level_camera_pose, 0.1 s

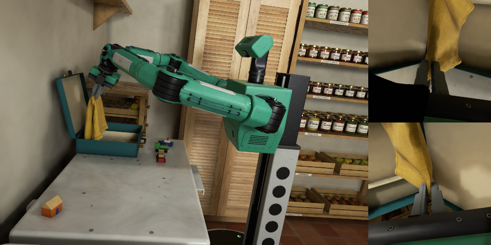R -392 211 1327, -37 93 -3, -92 -37 -8, 7. L -375 212 1194, -38 91 14, 92 38 8, 7. Base. Camera 473, 3 24 97, 99 -11 0
R402553582463593497408463492007 L406553548462591514592538508007 B500500500

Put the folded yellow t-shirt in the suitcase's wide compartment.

R398556581460592497409460492008 L402556548459590514591540507008
